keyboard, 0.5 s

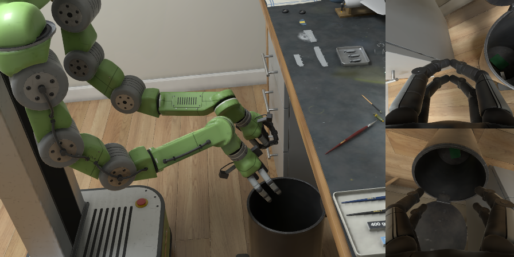R 117 969 1010, 50 86 1, -21 11 97, 97, tips 18 -57 147, 18 56 147, -18 57 147, -18 -57 147. L 160 969 1217, 58 79 19, -22 37 -90, 0, tips 18 7 146, 18 -6 146, -18 -7 146, -18 7 146. Camera 1409, -7 59 81, 99 11 0

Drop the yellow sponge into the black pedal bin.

R> a54 r38
